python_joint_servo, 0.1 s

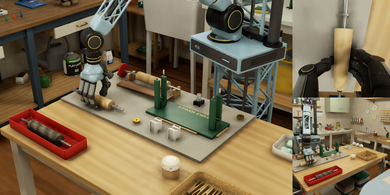R joints -3 40 -9 101 9 39 -28, 736 -46 37, 0 0 -100, 96 29 0, 35, tips 0 -29 174, 30 29 177, 0 29 178, -30 29 178. Torso joints 491. Base. Camera 1444 1498 936, -47 -75 -47, -84 54 -2
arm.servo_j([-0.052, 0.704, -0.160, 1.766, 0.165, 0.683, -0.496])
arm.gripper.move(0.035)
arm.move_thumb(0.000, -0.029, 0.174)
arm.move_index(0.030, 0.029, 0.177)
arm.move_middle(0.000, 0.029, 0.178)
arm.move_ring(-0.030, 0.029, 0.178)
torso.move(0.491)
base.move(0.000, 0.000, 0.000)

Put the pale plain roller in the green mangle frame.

arm.servo_j([-0.053, 0.691, -0.162, 1.767, 0.163, 0.695, -0.494])
arm.gripper.move(0.020)
arm.move_thumb(0.000, -0.003, 0.164)
arm.move_index(0.030, 0.011, 0.173)
arm.move_middle(0.000, 0.013, 0.173)
arm.move_ring(-0.030, 0.011, 0.173)
